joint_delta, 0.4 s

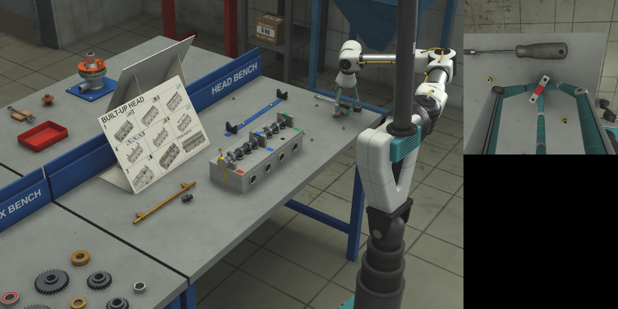R joints 106 76 -108 99 87 -78 -133, 568 -538 21, 10 -4 -99, -91 40 -10, 18, tips 0 -16 200, 13 8 200, -12 8 200. Torso joints 279. Base. Camera -777 1517 1388, 58 -60 -54, -73 -69 -2

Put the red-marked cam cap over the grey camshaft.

R500500500500500500500482t500518494i484487493m515490492 B500500500
